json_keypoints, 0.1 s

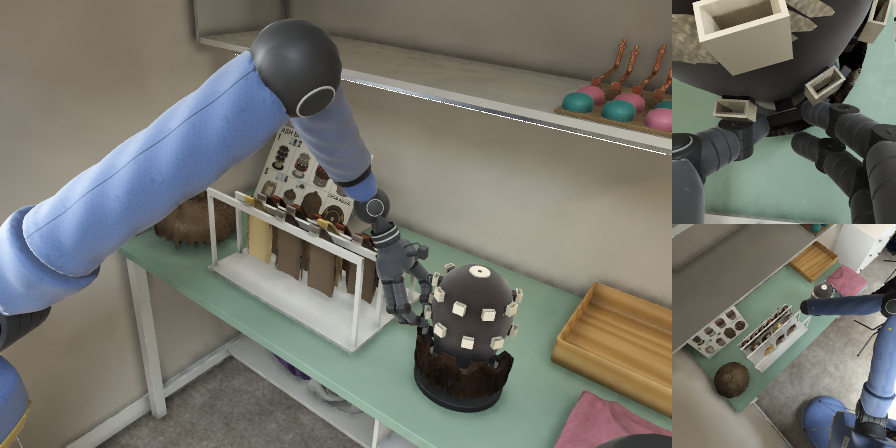R 456 -903 147, -18 -49 -85, -84 53 -12, 21, tips 0 -23 176, 15 23 178, -15 18 177. Base. Camera -482 -799 850, 88 9 -47, 12 -99 5
{"arm": {"points": [477.8, -844.5, 249.1, 472.9, -914.1, 149.3, 438.6, -892.6, 144.3], "thumb": [0.0, -23.0, 175.9], "index": [15.2, 22.9, 178.1], "middle": [-15.2, 17.6, 176.6]}, "base": [0.0, 0.0, 0.000]}

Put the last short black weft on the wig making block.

{"arm": {"points": [476.7, -846.0, 243.7, 465.9, -911.9, 143.1, 443.6, -897.9, 139.9], "thumb": [0.0, -21.9, 175.9], "index": [15.2, 17.3, 176.6], "middle": [-15.2, 18.7, 177.1]}}
